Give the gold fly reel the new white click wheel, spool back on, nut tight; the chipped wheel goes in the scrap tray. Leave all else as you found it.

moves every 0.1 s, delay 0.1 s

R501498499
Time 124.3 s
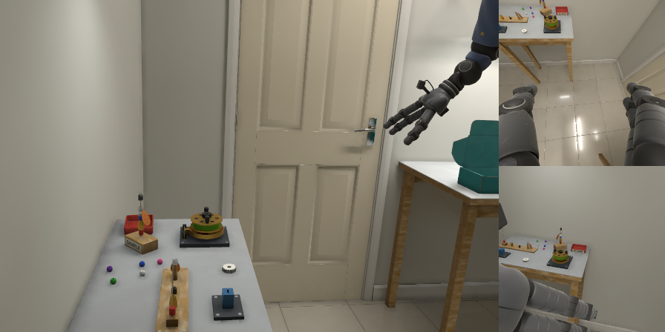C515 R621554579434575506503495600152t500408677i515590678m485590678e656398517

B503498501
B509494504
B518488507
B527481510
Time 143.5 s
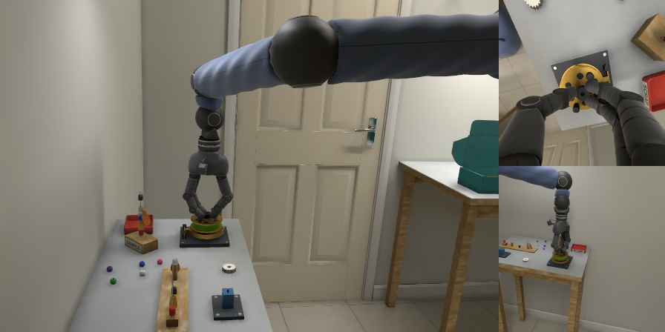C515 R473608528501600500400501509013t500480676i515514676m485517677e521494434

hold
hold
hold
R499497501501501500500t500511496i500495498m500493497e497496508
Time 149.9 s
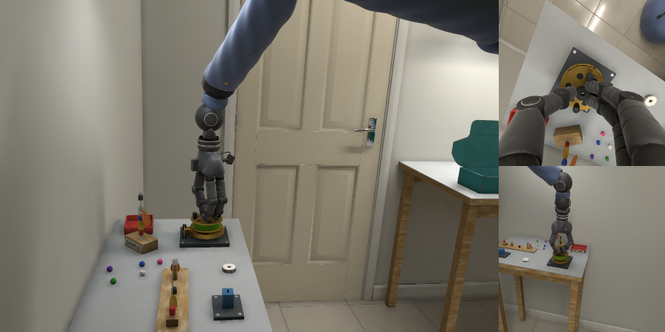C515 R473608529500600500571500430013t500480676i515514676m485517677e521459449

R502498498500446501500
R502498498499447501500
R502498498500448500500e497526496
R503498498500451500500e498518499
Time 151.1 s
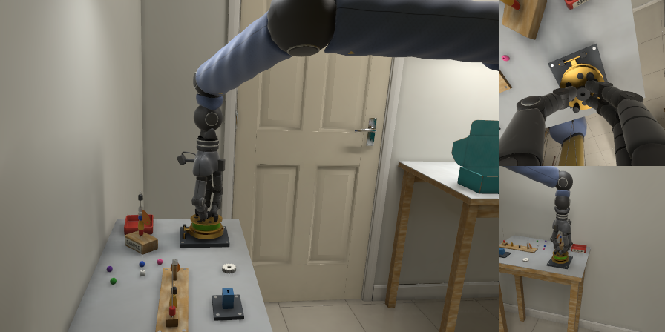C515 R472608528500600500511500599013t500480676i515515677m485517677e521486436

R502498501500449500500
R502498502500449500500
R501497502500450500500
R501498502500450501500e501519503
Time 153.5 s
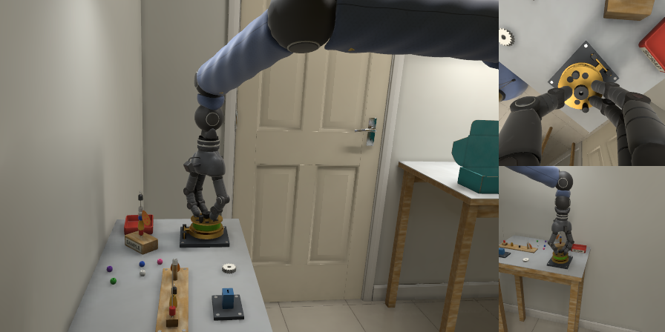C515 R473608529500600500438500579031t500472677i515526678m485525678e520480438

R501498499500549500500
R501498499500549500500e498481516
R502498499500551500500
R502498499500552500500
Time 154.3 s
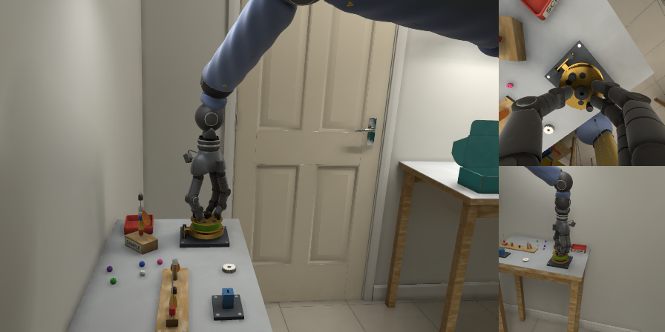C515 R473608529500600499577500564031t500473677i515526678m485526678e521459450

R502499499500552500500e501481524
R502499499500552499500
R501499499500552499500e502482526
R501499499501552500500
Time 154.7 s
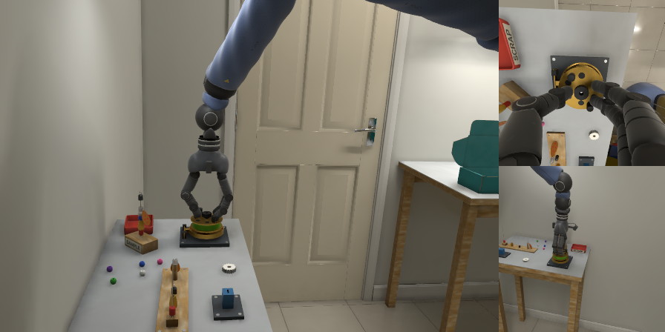C515 R473607529500600499599500490030t500473677i515526678m485526678e522448459

R502499499501552500500e503484528
R502499499500551500500t500499500
R501499499500552500500m500501500
R501499499500552499500
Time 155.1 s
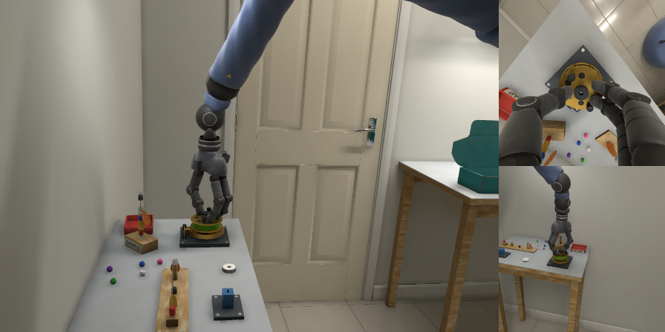C515 R473607529500600500563500422031t500473677i515526678m485526678e525439469

R501499499500551499500e505489534
R502499500500551500500
R502499500500550500500
R502499499500548500500e503498522
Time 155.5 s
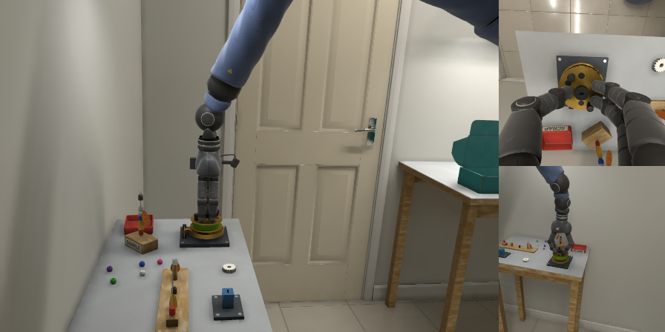C515 R473607529500600500491500400031t500472677i515526678m485526678e529432482

R501499499500547500500e499504509
R501499499500547500500e497507503
R501499499500547500500e497508503
R502499499500547499500e498507503
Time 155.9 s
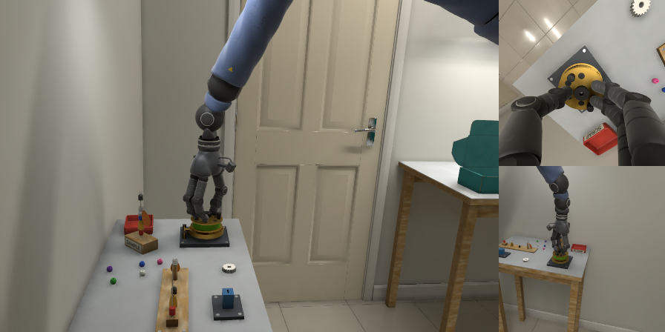C515 R473607529500600500428500431031t500472677i515526678m485526678e529431484

R502499500500543500500t500499500e497508503
R501499500500536500500e497507503
R502499500500524500500e497508503
R502499500500510500500
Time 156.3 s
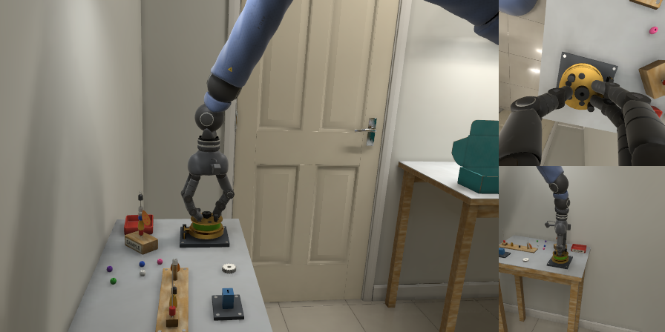C515 R473607529500600500403500477032t500472676i515526678m485527678e529431484

hold
hold
Rt500505500i500496500m500495500
R501499499500499500500t500510500m500490500
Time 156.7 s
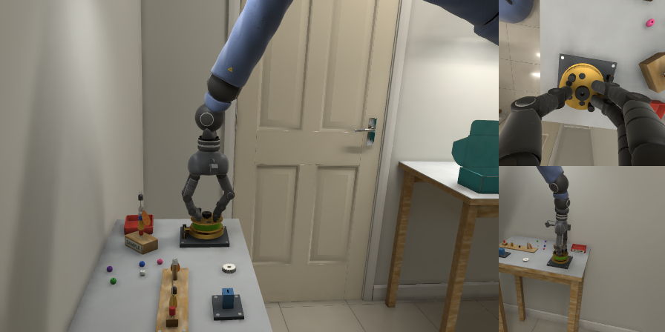C515 R473607529500600500402500479031t500473676i515525678m485527678e529431484

R501499499500498500500t500505500i500496500
R501499499500497500500t500505500i500496500m500502500
R501499500500495500500t500499500i500496500
R501499500500492500500i500496500
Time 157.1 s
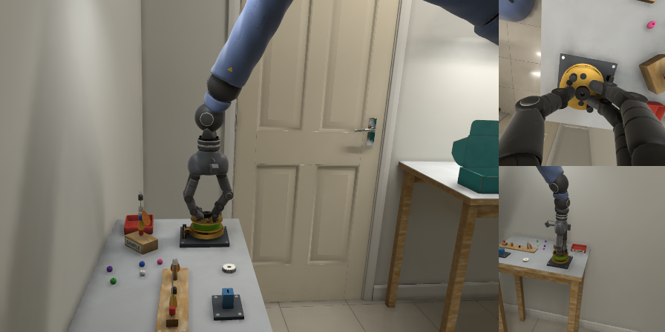C515 R473607529501600500403501475021t500478677i515520678m485522678e529431483

R501499500500486501500t500506498i500498499m500495499
R501499500500478501500t500518493i500490496m500485496e492516480
R501499500500467500500t500529487i500482492m500476492e488526467
R500498499500457500500t500529485i500479491m500479491
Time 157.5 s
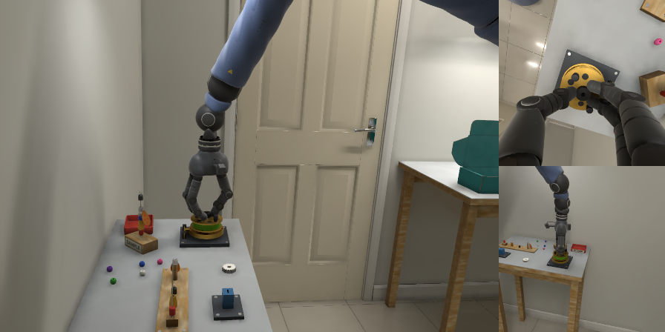C515 R473608529500600500416500445013t500481676i515516676m485518677e526436474

R499498498500451501500t500525488i500484493m500482493
R500497499500448501500t500521491i500488496m500485495
R500497499500446500500i500489496
R500498498500446500500t500520491i500490496m500486495
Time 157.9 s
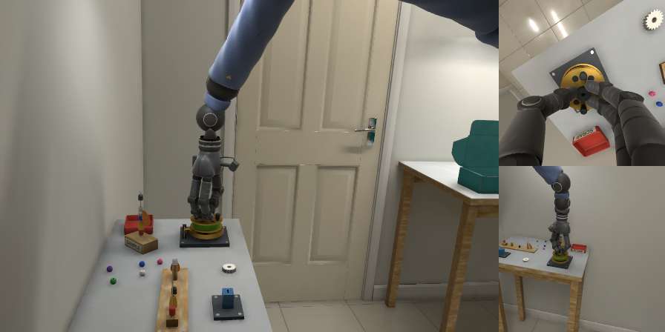C515 R473608529500600501477501403012t500482676i515515676m485518677e523445461

R500498497499447500500t500519492i500490496m500486495
R501497497499447500500t500518493i500491497m500488496
R501498498500446501500t500517493i500492497m500489496
R501498497500446501500
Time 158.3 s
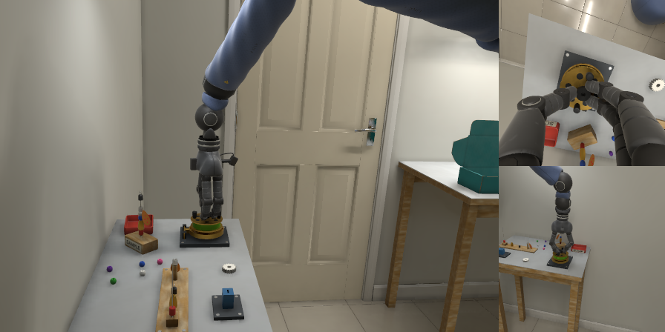C515 R473608529500600500553500415013t500481676i515515676m485518677e521456451

R502497497500447500500i500493497
R502498497500447500500t500516494i500494498m500491497e497527490
R502498498500446500500
R503498498499447500500
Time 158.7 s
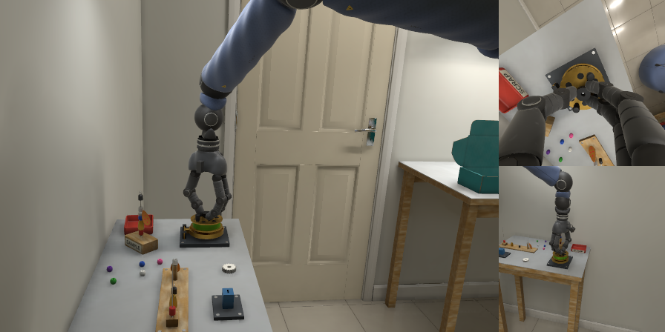C515 R472608529500600500598500479013t500481676i515515677m485518677e520466444

R503498498500450500500t500515494i500494498e498520497
R503498498500455500500t500514494i500495498m500492497
R504498499500456500500
R503498499500453500500
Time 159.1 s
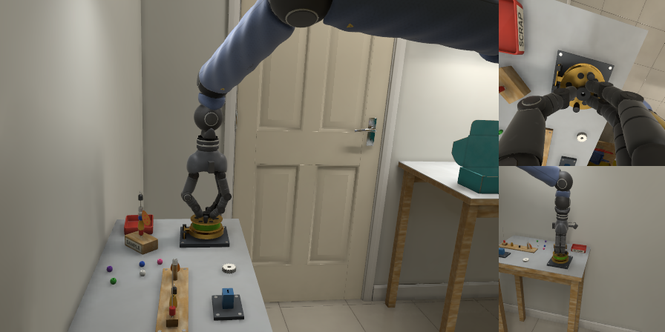C515 R472608529500600500588500547013t500481676i515515677m485518677e520474440

R503498499500450500500e499523498
R503498500500449500500
R503497501500449500500t500515494i500494498m500491497
R503498501500449500500t500516493
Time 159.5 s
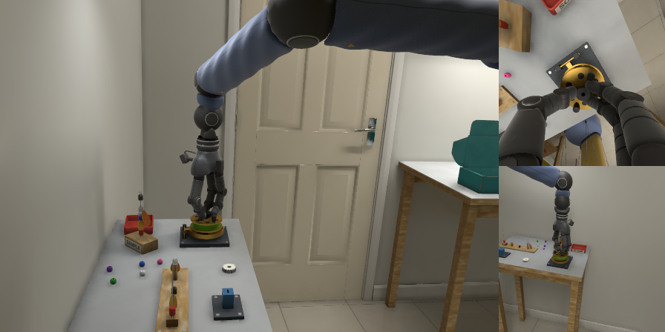C515 R472608528500600500532500595013t500481676i515515677m485518677e521483437

R503498501500450500500
R502498502500450500500e499521504
R502498502500449501500i500493497m500490496
R501497503500449501500
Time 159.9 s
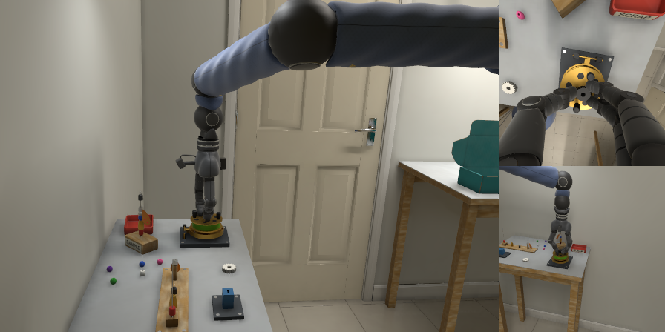C515 R473608528500600500459500591013t500481676i515515677m485518677e521492434

R501498503500450500500
R500497502500450500500
R500497502501451501500t500518492m500490496e500517504
R500498502501456501500t500519492i500493498e499502504
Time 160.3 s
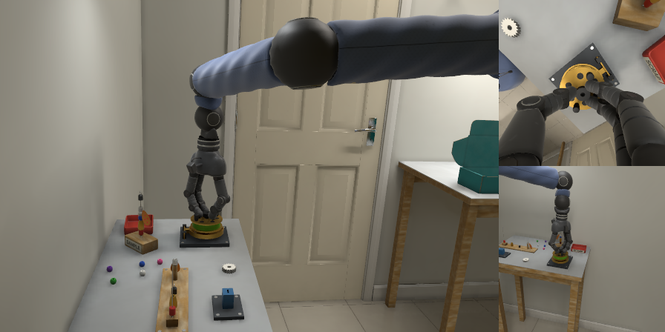C515 R473608528501600500412501548013t500480676i515514676m485517677e522498434

R500497502500462501500m500489496e496481509
R499497502500474501500t500520491i500492497e495478511
hold
R499497501501497500500
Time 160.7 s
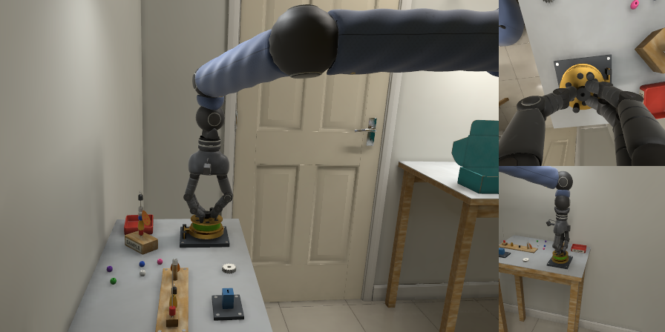C515 R473608528500600500400500503013t500481676i515515676m485517677e521493435

Rt500518492i500493497m500490496
hold
Rt500517493i500494498m500491497
R499497501500501501500t500508497i500497499m500496499e498496507
R499497501500502501500t500499500i500501500m500501500e498492507
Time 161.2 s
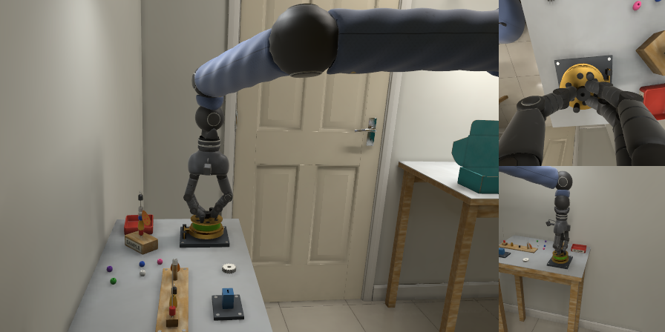C515 R473608528501600500400501502013t500481676i515515676m485517677e521492435

R499497501500504500500t500498500i500502500m500502500e498493508
R500497501501507500500t500498500i500503500m500503500e498495506
R500497501501514500500t500497500i500505500m500504500
R501497500500522501500t500496500i500508501m500505501
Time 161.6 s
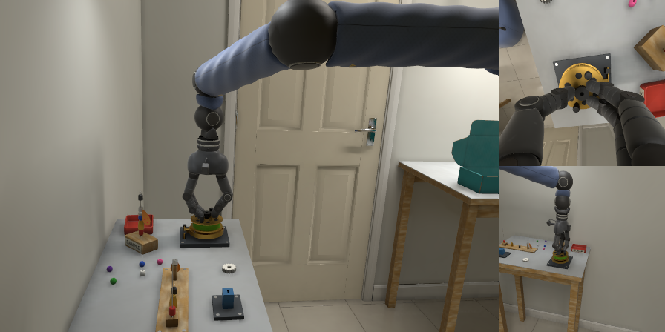C515 R473608529501600500401501511019t500476677i515517676m485519677e521488435

R501498500500533501500t500496500i500508501m500505501
R502497499500544500500t500497500m500504501e497485511
R502497499500548500500t500499500i500503501
R501498499500549500500e498481513
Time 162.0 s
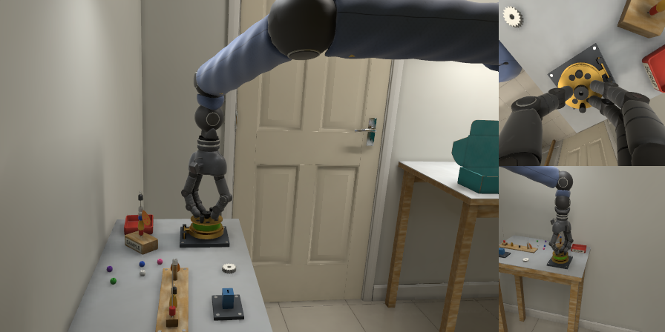C515 R473607529500600500421500562030t500472677i515525677m485525678e520481437

R502500499500549500500m500501500
R501497500500550500500i500501500
R501497500500550500500m500501500e498480517
R502498499500551500500
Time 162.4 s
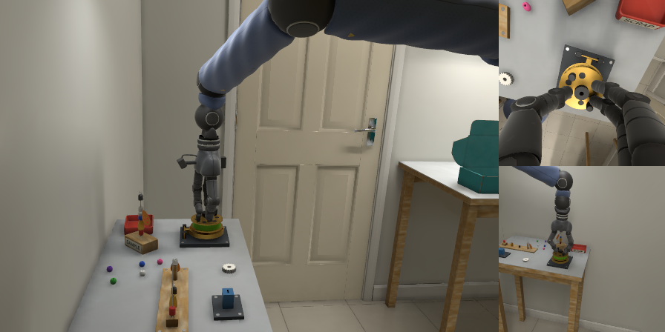C515 R473608529500600500485500599031t500472677i515526678m485526678e520472442

R502497499500552500500e499478519
R502498499500552499500
R502498499500552500500
R501498499500552500500e501479519
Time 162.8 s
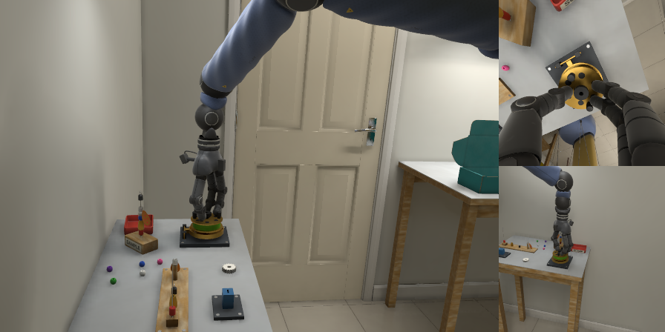C515 R473607529500600499559500581031t500472677i515526678m485526678e521461448

R501498499500552500500
R501498499500552500500e501481525
R502498499500552499500
R502498499500552499500e503480526
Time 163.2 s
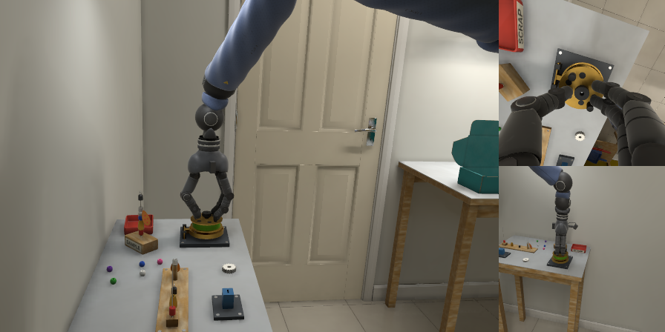C515 R473607529500600499599500515031t500472677i515526678m485526678e522450457

R502498499501552500500
R502498499501552500500
R501498499500552500500e504484530
R501498499500551500500
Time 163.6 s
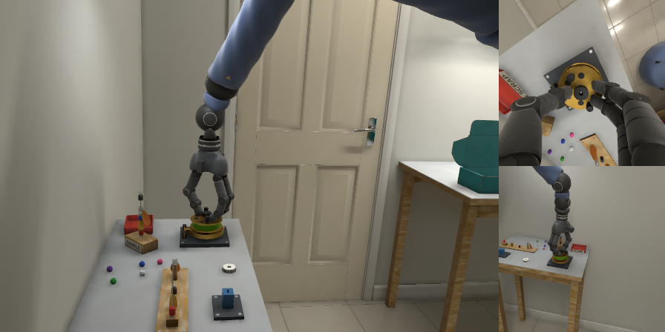C515 R473607529500600500580500440031t500472677i515526678m485526678e525440467

R502498500500551499500
R502498499500552500500e505489533
R501498498500551500500
R501498499500549500500
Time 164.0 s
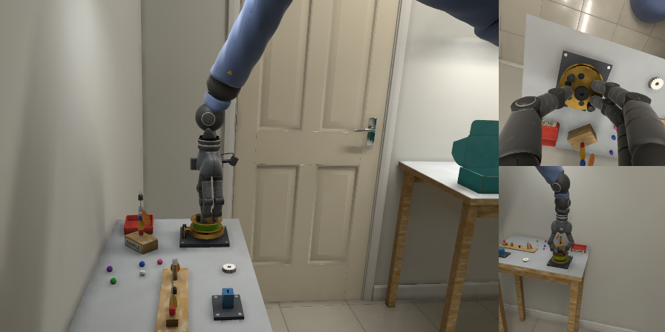C515 R473607529500600500514500401031t500472677i515526678m485526678e528433480

R501498499501548500500e502500520
R501498499500548499500e499505508
R501498499500547500500e497507503
R501498499500547500500e497507502
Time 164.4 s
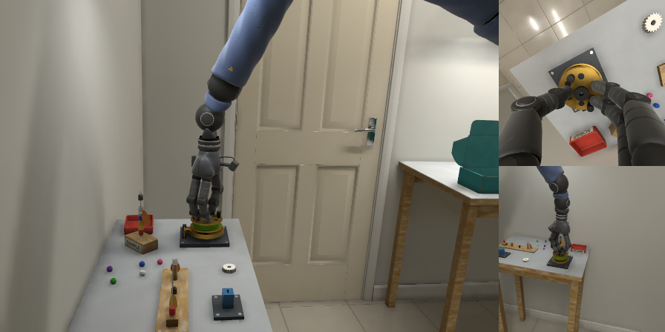C515 R473607529500600500444500417031t500472677i515526678m485526678e529431484

R502498499500547500500e497508503
R502498500500542500500e498507503
R501498500500535500500e498506503
R501498499500521500500
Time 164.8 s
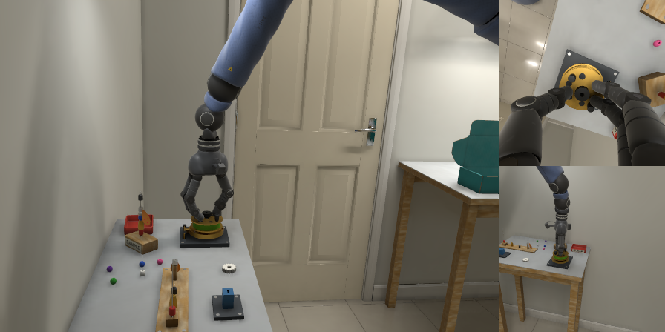C515 R473607529500600500407500462031t500472677i515526678m485526678e529431484

R501498499500508500500
hold
hold
R501498499500499500500t500503500i500498500m500498500
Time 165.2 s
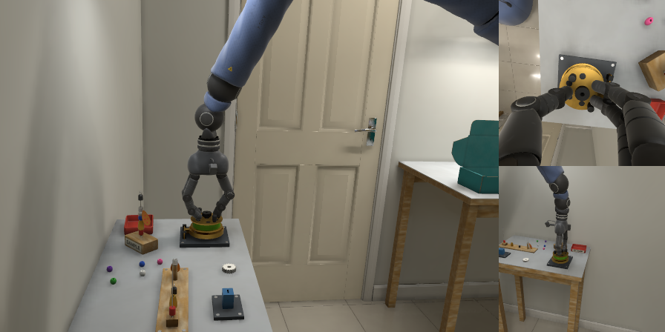C515 R473607529500600500402500481031t500472677i515526678m485526678e529431485

R501498499500498500500t500505500i500491500m500495500
Rt500505500
R502498500500498500500t500505500i500496500m500495500
R502498500500496501500t500501500i500497500m500495500
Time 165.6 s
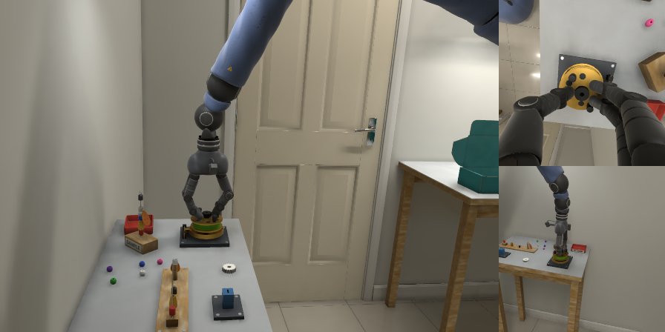C515 R473607529500600500402500479022t500476677i515519678m485522678e529431484

R501498499500492501500t500499500i500498500m500495500
R501498499500486500500t500504498m500499499
R501499500500479500500t500510497i500495498m500496498e491519478
R501499500500468500500m500497498e488526465
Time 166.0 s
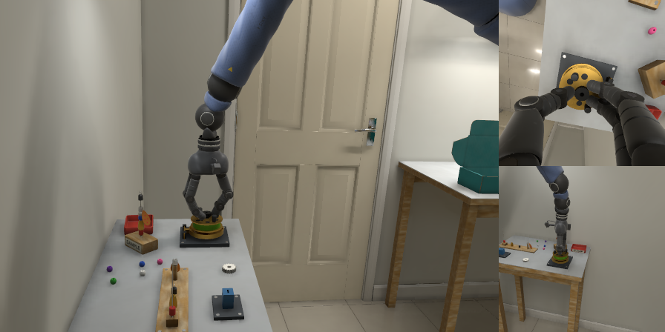C515 R473607529500600500406500467019t500477677i515517678m485518678e529432482

R501498499500457500500t500507498
R501498499500451501500t500508497i500495498m500496498
R501498500500449501500t500510496i500494498m500495498
R501498499500448500500t500511496i500493498m500494498
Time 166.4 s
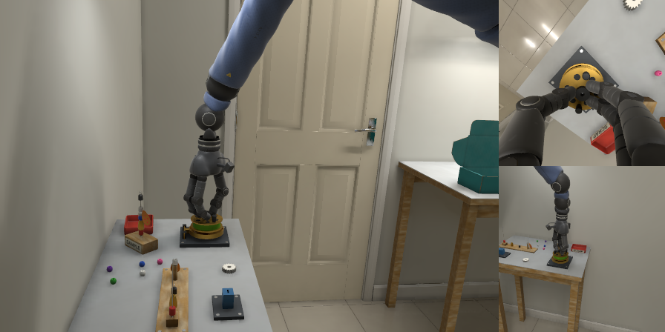C515 R473607529500600500448500414015t500479676i515516677m485518677e524442464

R501498499500447500500t500512496m500493498
R500497499500448500500t500513495i500493497m500492497
R501497498500448500500i500492497m500491497
R501498498500447501500t500514495
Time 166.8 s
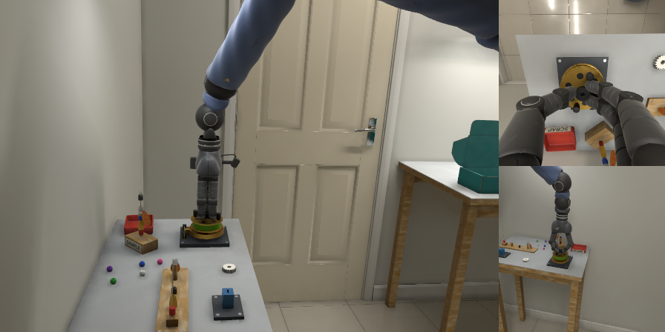C515 R473607529500600500525500403014t500480676i515515677m485517677e522453453

R501498498499447501500
R502497499499448500500
R502498499500448500500e497527490
R502498498500448500500
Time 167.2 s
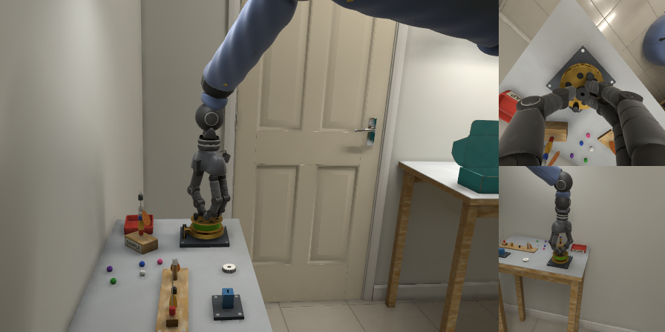C515 R473607529500600500587500450014t500480676i515514677m485517677e521464446

R502497498500448501500
R502498499500451500500e498518498
R503498499500455500500
R503498499499457500500
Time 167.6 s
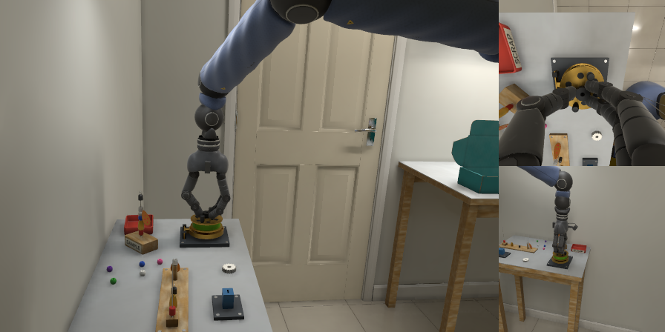C515 R472607529500600500597500523013t500480676i515515677m485517677e520471441

R503498499500454500500
R503498499500451500500e499524497
R503498500500450500500
R503497501500451500500
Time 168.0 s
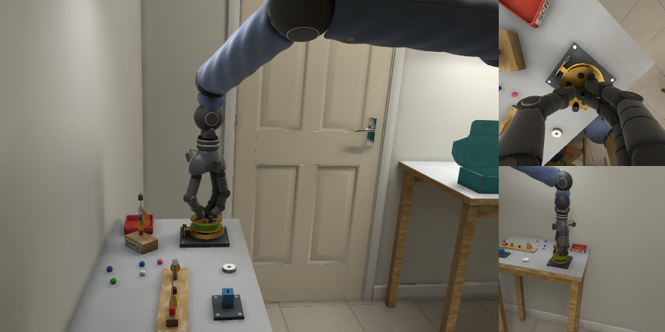C515 R472607528500600500559500581013t500480676i515515677m485517677e520481437

R503498501500451501500
R502498501500450501500e499522502
R502497501500450500500
R502498502500451500500
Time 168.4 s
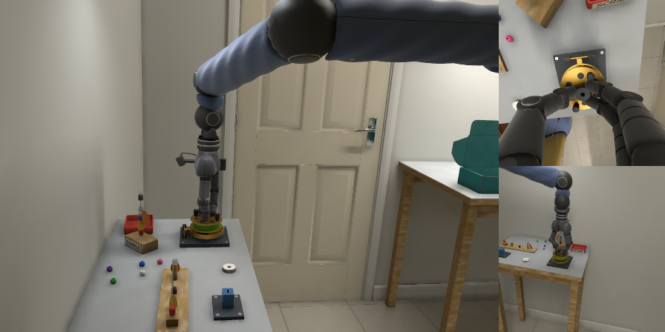C515 R473607528500600500496500600013t500480676i515515677m485517677e521488435

R501498502500451500500
R501498502500450500500e500517505
R501497502500450501500
R500497502500452501500
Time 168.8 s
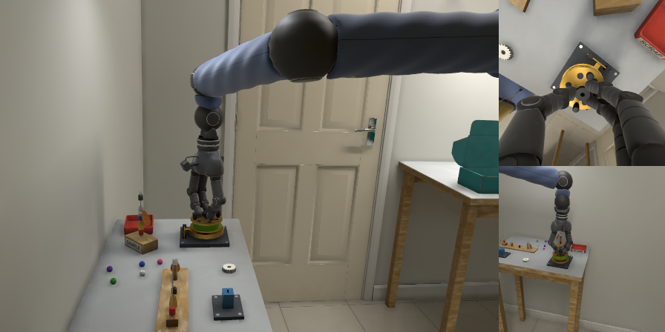C515 R473607528501600500429501571013t500480676i515514677m485517677e521496434

R500498502501457501500e499505505
R500498502501463501500e496482508
R500497501500475500500e496476510
R500496501500490500500e496481511
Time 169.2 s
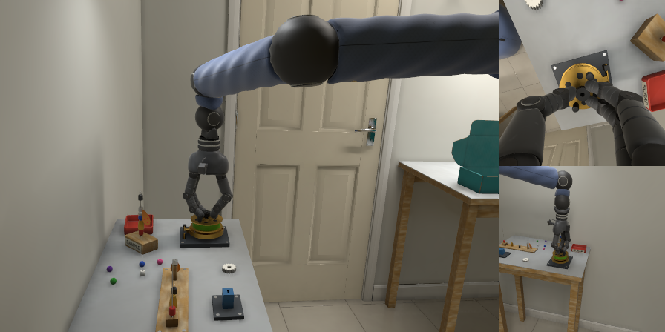C515 R473607528500600500400500508013t500480676i515514677m485517677e521493434

R500495501e497484509
R500495501e497488508
R500495501e498492507
hold
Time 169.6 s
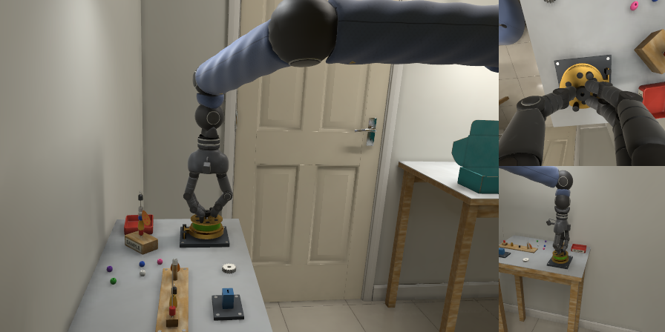C515 R473607528501600500400501503013t500480676i515514677m485517677e521487436

hold
hold
R501496500
R501489500
